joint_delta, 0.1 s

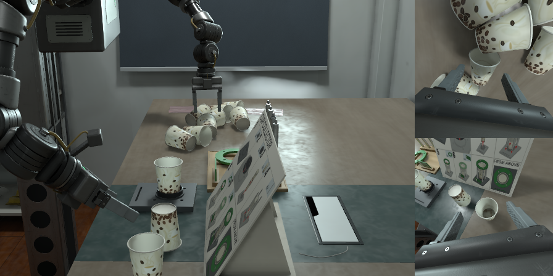R joints 22 97 -118 81 54 33 -101, 218 -669 187, 65 36 -67, 50 -87 2, 92. L joints 80 49 -123 106 -42 -10 54, 424 304 95, 1 -21 -98, 100 4 0, 79. Torso joints 844. Base. Camera 352 -1556 625, 4 94 -33, 100 -4 -1

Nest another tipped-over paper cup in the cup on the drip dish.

R500500500501499500499500 L497498500497501496501500 B500500500
